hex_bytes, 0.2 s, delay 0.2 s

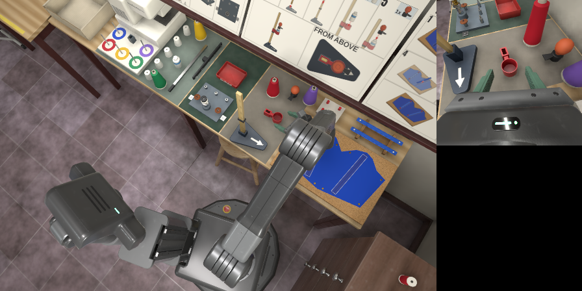R 142 1201 487, -53 61 59, 74 0 67, 70. Base. Camera 1255, -11 95 30, 99 11 0

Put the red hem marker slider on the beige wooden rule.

7E38038CF8008008005D6800800800
